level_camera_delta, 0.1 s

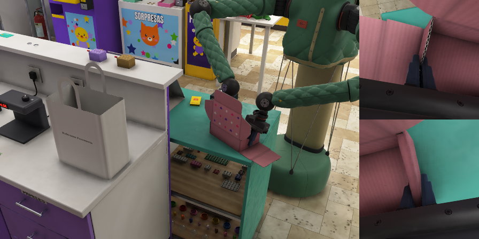R 205 977 1512, -19 97 -15, -61 0 79, 9. L 323 966 1350, -30 93 -23, -61 0 79, 2. Base. Camera 996, 0 53 85, 100 0 0

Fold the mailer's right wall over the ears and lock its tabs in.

R500501500500500500497 L500500500500500500518
